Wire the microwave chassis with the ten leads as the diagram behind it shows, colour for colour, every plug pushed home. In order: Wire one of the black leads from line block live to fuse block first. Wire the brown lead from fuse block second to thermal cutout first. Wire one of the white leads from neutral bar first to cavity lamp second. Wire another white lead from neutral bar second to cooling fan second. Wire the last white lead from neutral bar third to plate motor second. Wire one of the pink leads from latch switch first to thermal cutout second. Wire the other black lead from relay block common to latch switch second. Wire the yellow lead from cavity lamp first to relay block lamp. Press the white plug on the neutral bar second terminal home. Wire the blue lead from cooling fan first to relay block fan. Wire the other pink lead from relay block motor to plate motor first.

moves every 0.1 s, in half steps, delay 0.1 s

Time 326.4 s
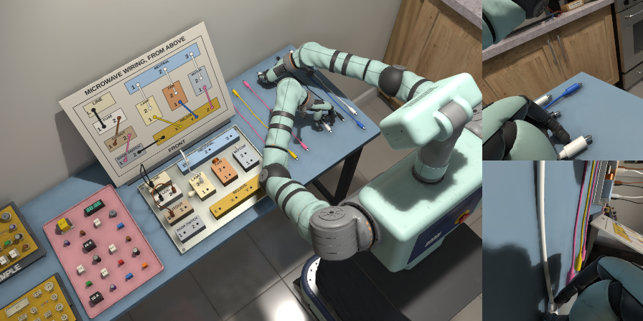C561 R495816509446564554429500429003t513527604i514548605m505537557e594774464 L546816454519591463411500454014t513480604i513442605m505463563e502787391

R505448493500502500500 L500498496500492500500t500493499i500505499m500500498
R509428488500504500500 L500496496500486500500t501489498i501510498m500500497
R514414480t500507498i501493498m500500499e539460536 L500492496500484500500t501488497i502511497m500500497
R519406473500502500500t500508498i501491497m500500498e540450535 L498490497502484499500t500490498i501509498m500500497e481502488
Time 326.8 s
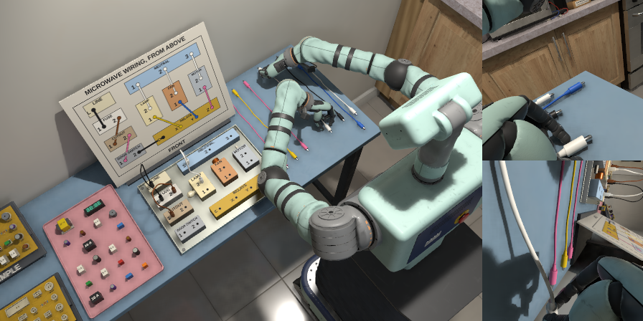C561 R496806508447564555428500430003t513527604i514548605m505537555e600770469 L546816454521591464414500448006t513474604i513447604m505463561e501788389

R523406471500502500500t500510497i501490496e537450529 L498492497501486497500t499507502i499493502m500500502e480496488
R526404469498502501500t501511497i502489496 L500494496499490498500t499511503i498489503m500500502
R530406464t501513496i502488495 L500498496500494500500
R535408460500500500500t501514495i502487495m500501499 Lt500504501i499497501m500500502
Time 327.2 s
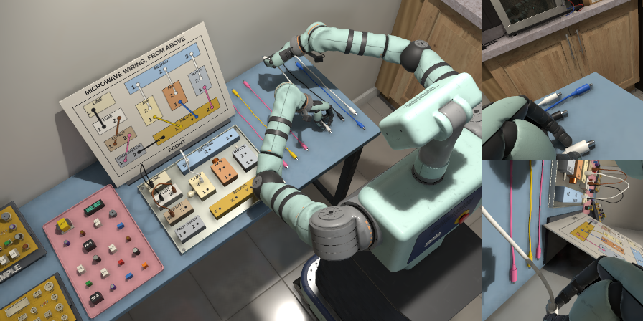C561 R501786502448564556427500432002t513528604i514547605m506537554e610759476 L546814453526591466420500440006t513474604i513446605m505464561e498788386

R538414458
R540418457
R540426457t501513496 Lt500499499
R535446460
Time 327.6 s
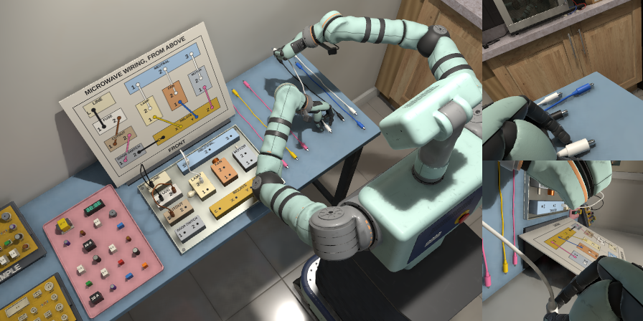C561 R509768493448564557427500432002t513529604i513548605m506538553e619748479 L546815453526591467421500439012t513478605i512443606m505464562e497789386

R527464466
R514480480
R505492493
Rt501508497i502490496
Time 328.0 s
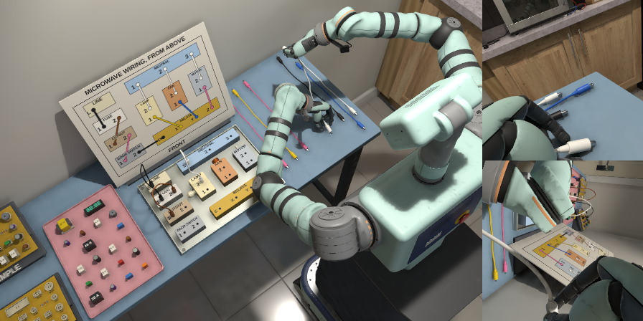C561 R515760487448564557427500432002t513529604i513548605m506538553e625743480 L546815453526591467421500439011t513477604i512443606m505464563e497789386

Rt500505499i501493498
Rm500499501 L501496497
Ri501494498
hold
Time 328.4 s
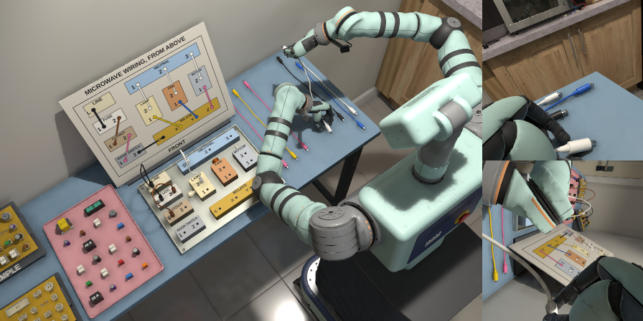C561 R515760487448564556427500432003t513527604i513548605m506538553e625743480 L546815453526591467421500439011t513477604i512443606m505464563e497789386

hold
hold
hold
R498504501
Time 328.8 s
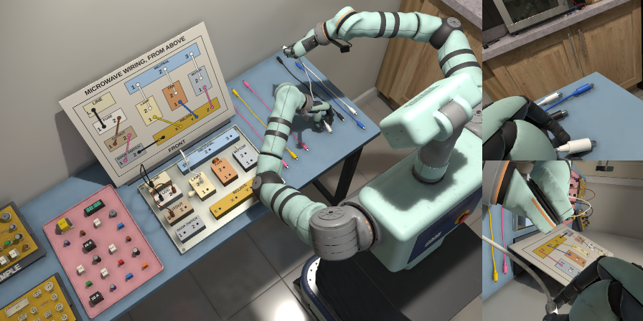C561 R515760487448564556427500432002t513527605i513548605m506537554e625743480 L546814453526591467421500439011t513477604i512443606m505464563e497789386

R495510503
R497506502
R499500498
hold
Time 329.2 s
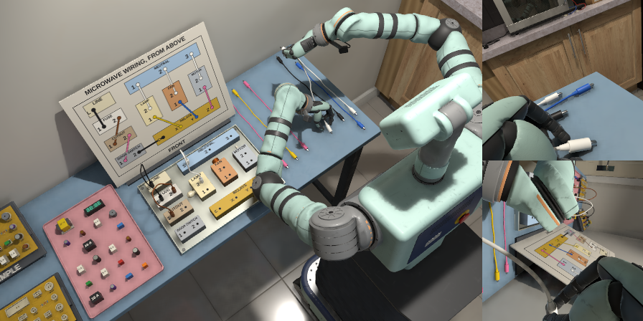C561 R514762488448564556427500432002t513527605i513548605m506537554e624744480 L546815453526591467421500439011t513477604i512443606m505464563e497789386

hold
hold
hold
hold
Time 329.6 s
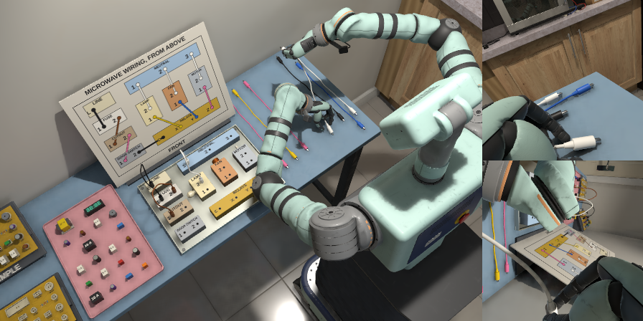C561 R514762488448564556427500432002t513527605i513548605m506537554e624744480 L546814453526591467421500439011t513477604i512443606m505464563e497789386

R497504502
R496512505
R497508502
hold
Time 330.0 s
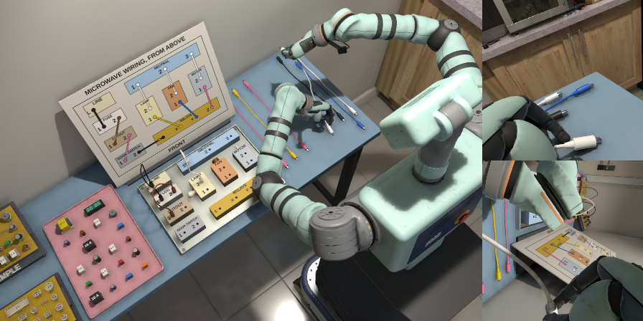C561 R514763489448564556427500432002t513527605i513548605m506537554e624745480 L546814453526591467421500439011t513477604i512443606m505464563e497789386

hold
hold
L509496488
L518496478t500499500i501505499
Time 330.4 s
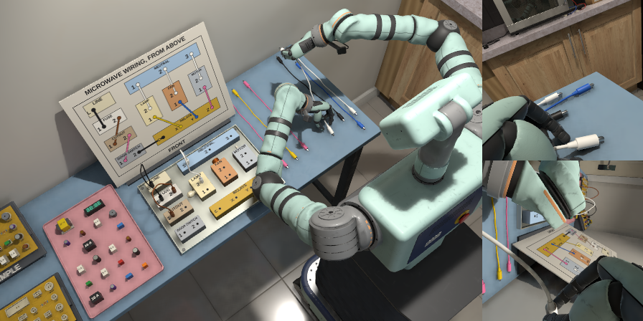C561 R513764489448564556427500432002t513527605i513548605m506537554e624746480 L546814453526591467421500439011t513477604i512443606m505464563e497789386

L511496482t500496500i501507499
hold
L501498497i500504500
Lt500497500i500503500
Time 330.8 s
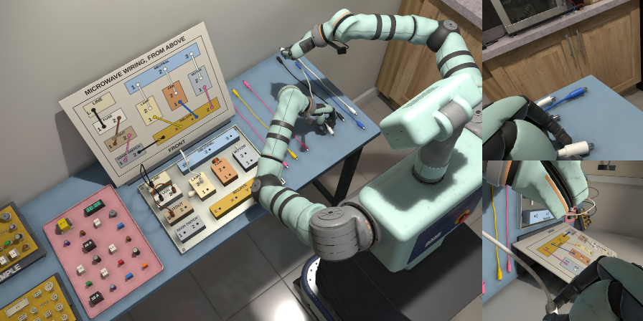C561 R513764489448564556427500432002t513527605i513548605m506537554e624746480 L548814450526591467421500439005t513474604i513449605m505464563e497790384

Lt500497500i500503500
Lt500496500i501504500
L501496497t500498499i500503499m500500499
Lt500494498i501507498m500500498
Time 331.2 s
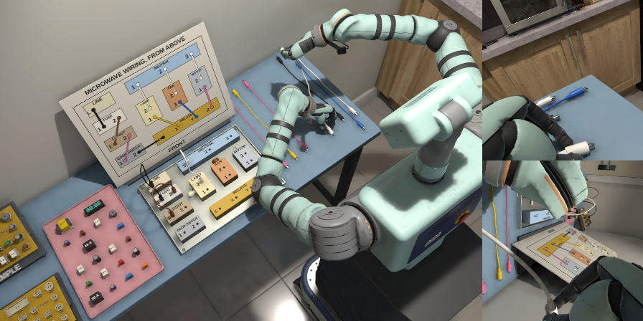C561 R513764489448564556427500432002t513527605i513548605m506537554e624746480 L548814451526591467421500439002t513473605i513451606m505464563e497790384

Lt501490497i502510496m500500497
hold
Lt501489497i501510497m500500497
hold
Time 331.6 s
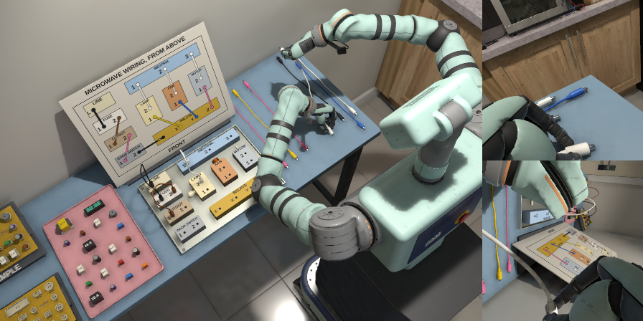C561 R513764489448564556427500432002t513527605i513548605m506537554e624746480 L548814451526591467421500439001t513472604i514453605m505463560e497790384

Lm500500497
Li502510496
hold
Lm500500497
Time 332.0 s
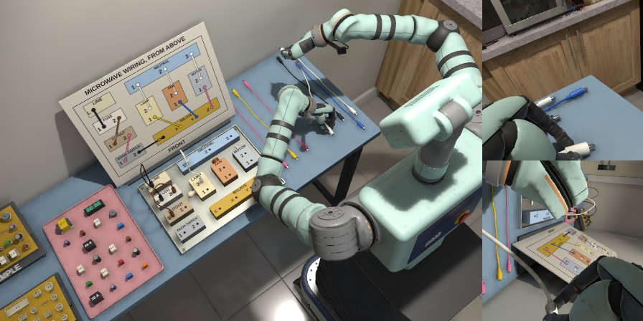C561 R513764489448564556427500432002t513527605i513548605m506537554e624746480 L548814451526591467421500439001t513471604i513452606m506463557e497790384

hold
L501498497
hold
Lm500499499
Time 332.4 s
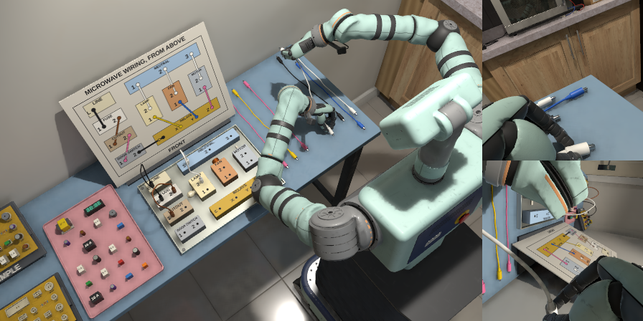C561 R513764489448564556427500432002t513527605i513548605m506537554e624746480 L548814451526591467421500439001t513471604i514452605m506463554e497790384

hold
hold
Lt501495498i501505498
L499498498t500501500i500501500m500501500
Li500499500
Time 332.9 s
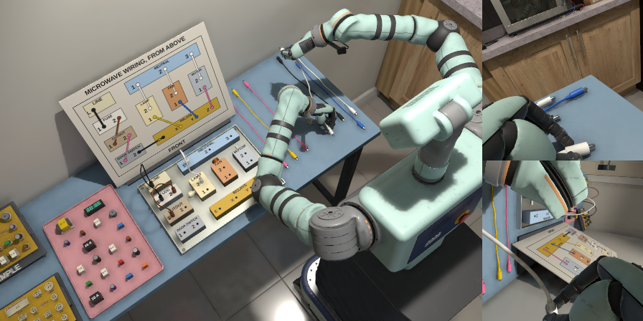C561 R513764489448564556427500432002t513527605i513548605m506537554e624746480 L548814451526591467421500439002t513472604i514452605m506462553e497790384

Rt501507498i501495499m500500501 Lt500501500i500498500
Lt500501500i500498500
Lt500501500
Lt500501500
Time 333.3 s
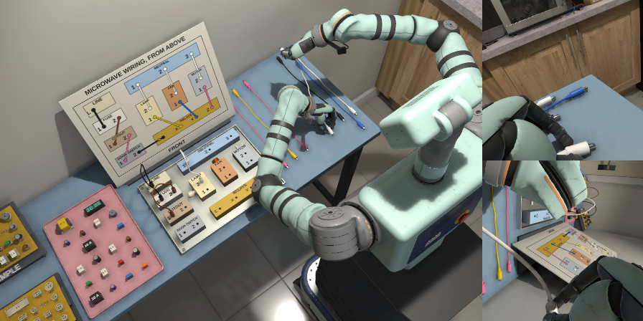C561 R513764489448564556427500432002t513528604i514549606m506537555e624746480 L548815451526591467421500439004t513474604i514450605m506463553e497790384

Ri501493497 Li499498500m500500502
Lm500502503
L501498497m500500505
Lm500500504
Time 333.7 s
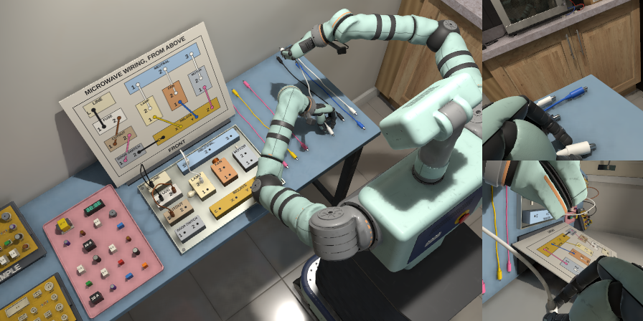C561 R513764489448564556427500432002t513528604i514548605m506537555e624746480 L548815451526591467421500439005t513474604i513448605m506464556e497790384

hold
Lm500500502
Lm500500502
hold
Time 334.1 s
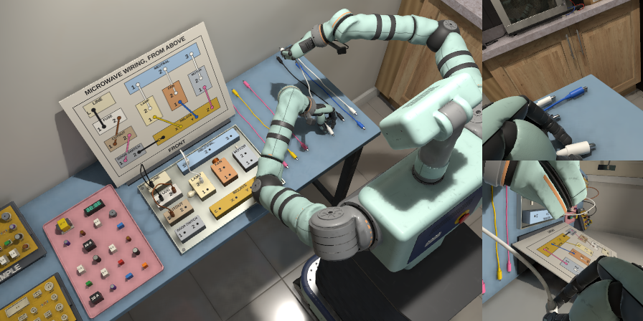C561 R513764489448564556427500432002t513528604i514548605m506537555e624746480 L548815451526591467421500439006t513474604i513448605m506464559e497790384

Lt500495500i500505500m500499503
hold
Li501506500
Lt500499500i500503499
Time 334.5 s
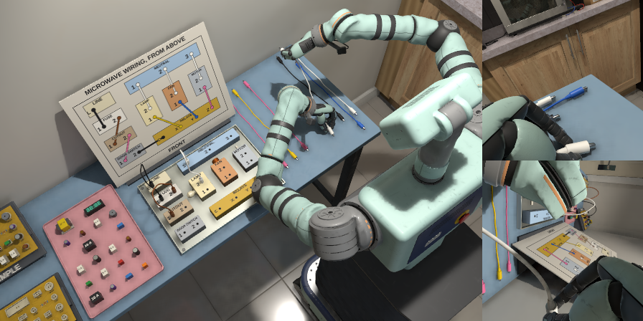C561 R513764489448564556427500432002t513528604i514548605m506537555e624746480 L548815451526591467421500439002t513472605i513450606m506463562e497790384

Lt500495498i501507497m500500499
Lt501490497i502510496m500500497
Lt502488496i502510496
Lm500500497
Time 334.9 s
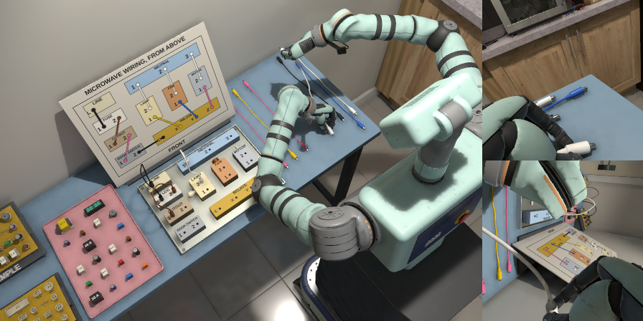C561 R513764489448564556427500432002t513528604i514548605m506537555e624746480 L548815451526591467421500439001t513472604i514452605m506463561e497790384

Lt501489496m500500497
Li501510497
Lm500500497
R503498494497502499500 L498488501
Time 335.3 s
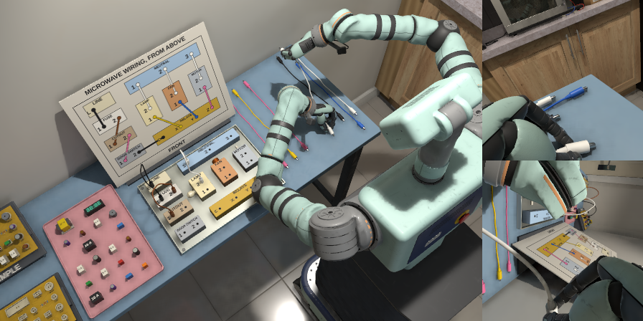C561 R513764489448564556427500432002t513528604i514548605m506537555e624746480 L548815451526591467421500439001t513471604i513451605m506463557e497790384

R505498488495502498500 L493472504504500502500
R506500485489506497500 L489464504506498506500t501490497i502511496m500500498
R501502486482510496500 L487466501509498508500
R497502486476512495500 L484472500515500510500
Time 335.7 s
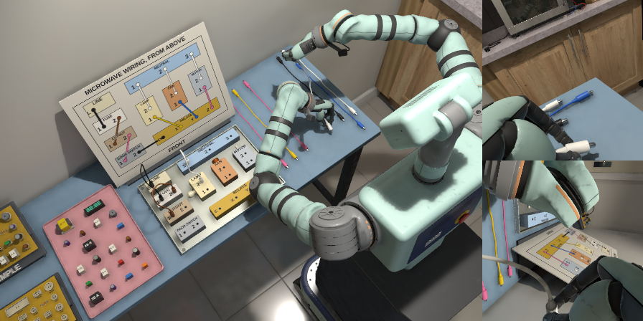C561 R514764487451569553424497435002t513528604i514548605m506537555e624745480 L546809452523593470421500438001t513471604i513452606m506463555e495788385

R493504488473512492500 L484476500515500510500m500499498
R494506490471514493500 L483478498516498512500
R495506491469516494500 L482478496517498513500
R493506492468516493500 L483478498517498513500
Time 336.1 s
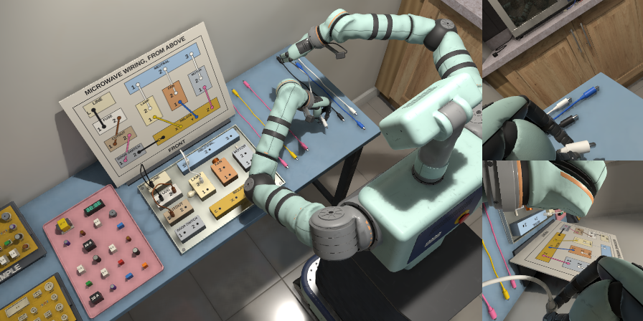C561 R513767485459581542418487445002t513528604i514548605m506537555e621744480 L542805453515597482422501438001t513471604i514452606m506462553e492786384

R492506491468516493500 L483480498517498513500
R494508490469516494500 L483480498518500511500
R495508491469516494500e483496498 L481480499518500511500
R493508492470514492500 L483480498517498513500
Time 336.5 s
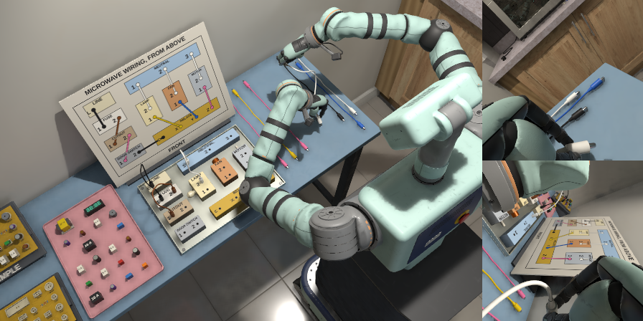C561 R512769483468591525411480459002t513528604i514548605m506537555e618744479 L538801453506600495422502437001t513471604i514452606m506462553e488785381

R493506492470514492500 L483480498517498513500
R493506492469516494500 L483480498517498513500e497504490
R493508492469516494500 L483480498517498513500
R495510491468516493500 L483480498517498513500
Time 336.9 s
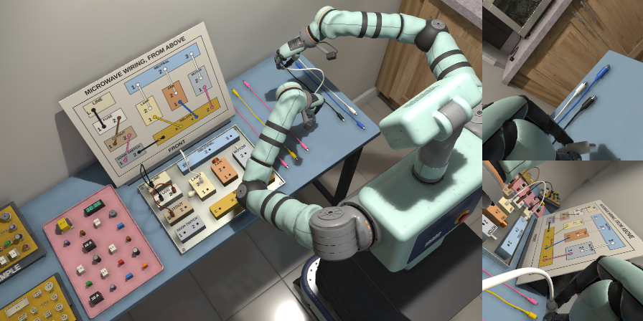C561 R510772481475597505406477476002t513528604i514548605m506537555e615743479 L533797454496600509423502436001t513471604i514452606m506462553e486785379

R495510491468516493500 L483482498517500513500
R496508493469516494500 L483482498517500513500
R496508493469516494500 L483482498519498512500
R495510491469516494500 L483480498519498512500
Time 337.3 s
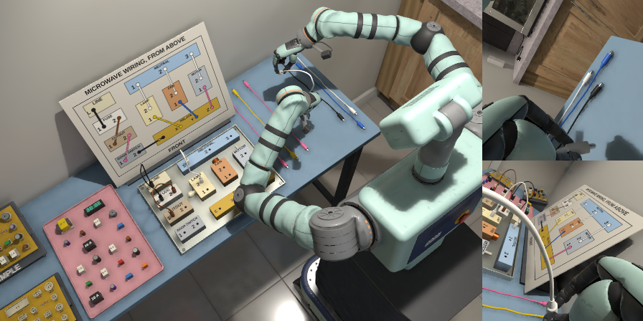C561 R509774479479596484403478493002t513528604i514548605m506537555e613745478 L529793454486597522423503436001t513471604i514452606m506462553e485785377

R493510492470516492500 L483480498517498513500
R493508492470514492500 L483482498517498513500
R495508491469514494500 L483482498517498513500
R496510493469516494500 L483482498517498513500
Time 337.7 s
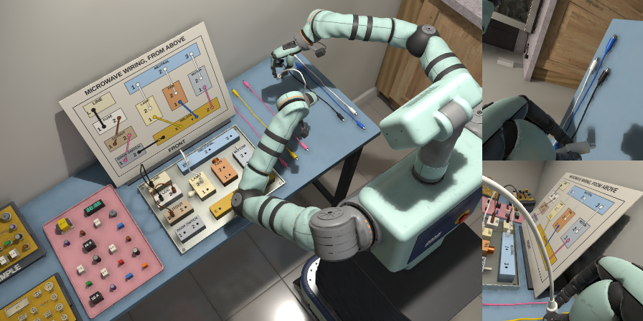C561 R507777477482591463402484509002t513528604i514548605m506537555e610747478 L524790455476591534424504435001t513471604i514452606m506462553e483786374

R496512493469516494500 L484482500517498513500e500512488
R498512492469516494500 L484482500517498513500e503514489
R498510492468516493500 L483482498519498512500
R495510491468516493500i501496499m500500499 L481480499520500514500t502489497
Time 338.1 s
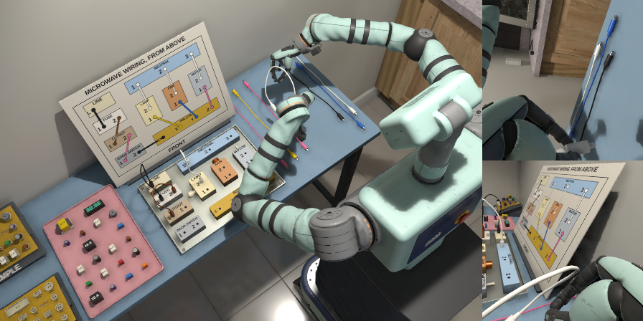C561 R506780475480581444403493524000t514533603i514543604m506537555e609750477 L520786456467583545425505435001t513471604i514452605m506462553e483788371

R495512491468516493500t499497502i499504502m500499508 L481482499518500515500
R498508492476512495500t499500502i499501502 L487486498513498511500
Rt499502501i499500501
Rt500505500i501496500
